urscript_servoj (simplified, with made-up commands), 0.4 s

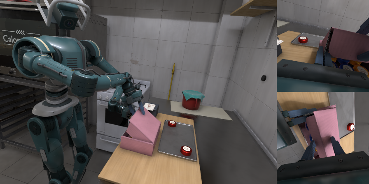R joints 81 16 -94 99 52 -84 -1, 501 -5 144, 47 -2 -88, 88 -4 47, 48. L joints 49 29 -99 102 -40 -79 106, 516 76 96, 99 -4 -11, -4 -100 -2, 2. Torso joints 494. Base. Camera 672 -794 529, -22 93 -31, 96 26 10
right: servoj([1.4102, 0.2759, -1.6472, 1.7204, 0.9022, -1.4587, -0.0141])
right: rq_move(145)
left: servoj([0.8570, 0.5027, -1.7275, 1.7776, -0.6940, -1.3873, 1.8484])
left: rq_move(250)
set_torso([0.494])
set_base([0.000, 0.000, 0.0000])

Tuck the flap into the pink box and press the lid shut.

right: servoj([1.4098, 0.2739, -1.6475, 1.7155, 0.9001, -1.4584, -0.0141])
left: servoj([0.8559, 0.5032, -1.7279, 1.7792, -0.6948, -1.3885, 1.8480])
left: rq_move(226)
set_base([0.000, 0.000, 0.0001])
